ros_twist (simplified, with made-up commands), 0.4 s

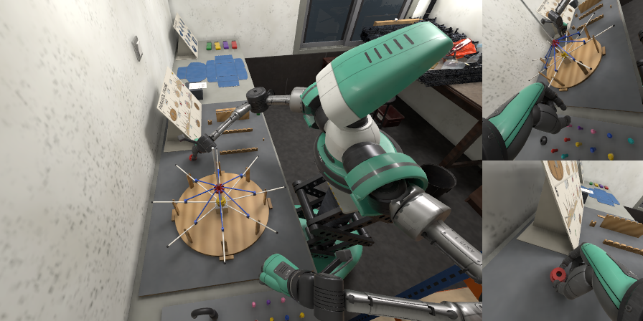R 634 -295 36, 41 -4 -91, -9 -100 0, 15, tips 15 24 124, 15 64 125, 7 44 71, -10 40 62, -21 39 56. L 384 345 173, 0 0 -100, -56 83 0, 4, tips 15 -33 125, 15 -61 126, 7 -44 74, -10 -40 66, -21 -39 60. Base. Camera 494 516 826, -8 -68 -73, -99 14 -2

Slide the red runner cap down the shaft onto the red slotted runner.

right_twist: {linear: {x: -0.020, y: 0.058, z: 0.133}, angular: {x: 0.00, y: 0.00, z: 0.50}}
right_gripper: {position: 0.000}
right_thumb: {thumb_x: 0.000, thumb_y: -0.014, thumb_z: 0.004}
right_index: {index_x: -0.002, index_y: 0.017, index_z: 0.009}
right_middle: {middle_x: 0.000, middle_y: 0.000, middle_z: -0.007}
right_ring: {ring_x: 0.000, ring_y: 0.002, ring_z: -0.008}
right_little: {little_x: -0.001, little_y: 0.004, little_z: -0.007}
left_twist: {linear: {x: 0.000, y: 0.000, z: 0.000}, angular: {x: 0.00, y: 0.00, z: 0.00}}
left_gripper: {position: 0.004}
left_thumb: {thumb_x: 0.000, thumb_y: 0.000, thumb_z: 0.000}
left_index: {index_x: 0.000, index_y: 0.000, index_z: 0.000}
left_middle: {middle_x: 0.000, middle_y: 0.000, middle_z: 0.000}
left_ring: {ring_x: 0.000, ring_y: 0.000, ring_z: 0.000}
left_little: {little_x: 0.000, little_y: 0.000, little_z: 0.000}
cmd_vel: {linear: {x: 0.000, y: 0.000}, angular: {z: 0.000}}
